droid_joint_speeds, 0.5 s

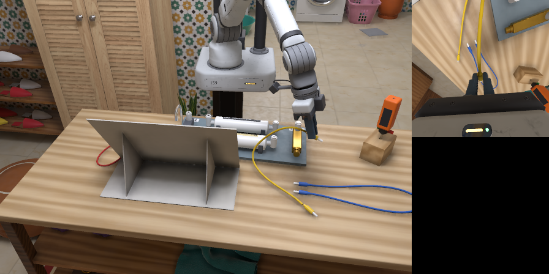R joints -21 44 73 16 53 124, 689 291 1003, 9 27 -96, -93 36 1, 11. Torso joints 521. Base. Camera 1548 103 1597, -80 -11 -58, -11 99 -3

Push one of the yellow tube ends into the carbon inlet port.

[-0.07, -0.44, 0.53, -0.61, 0.20, 0.41, 1.00, 0.000, 0.000, 0.000, 0.000]
